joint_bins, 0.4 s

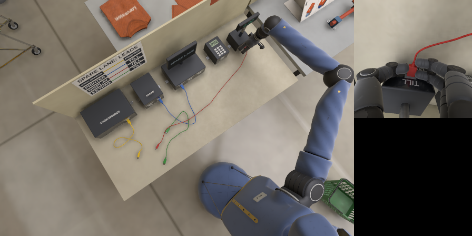R joints 115 63 -126 69 -71 14 7, 822 -785 40, 17 -1 -99, 3 100 0, 12, tips 0 -20 158, 15 13 159, -15 16 160. Torso joints 571. Base. Camera 633 99 1339, 12 -12 -99, -69 -72 1

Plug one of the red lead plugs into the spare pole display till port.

128 128 128 128 128 128 128 69 128 118 129 128 138 129 128 137 129 128 128 128 128
